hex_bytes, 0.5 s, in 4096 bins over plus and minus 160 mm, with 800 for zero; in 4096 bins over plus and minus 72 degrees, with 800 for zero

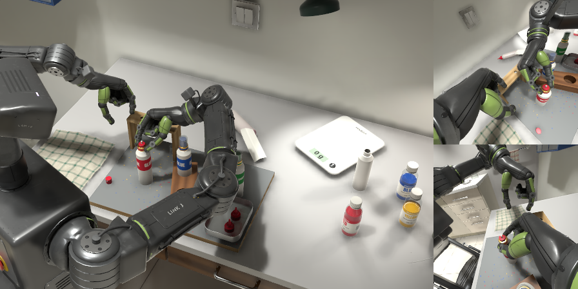R -186 1042 1148, -54 63 -56, -75 -4 66, 9, tips 17 30 124, 15 64 125, 7 45 63, -10 43 56, -22 42 51. L -250 1010 1231, 23 94 -26, -76 0 -65, 31, tips 15 -15 124, 15 -78 125, 7 -43 74, -10 -40 66, -22 -39 60. Base. Camera 1187, 0 67 74, 100 0 0

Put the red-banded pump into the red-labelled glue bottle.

8077F67FA800800800C4D7F56F68267F290282A80180081A8027EF81C8097E68337BA992A5275486B95DCBF8027D380180083C801800800800800800800800800800800800800
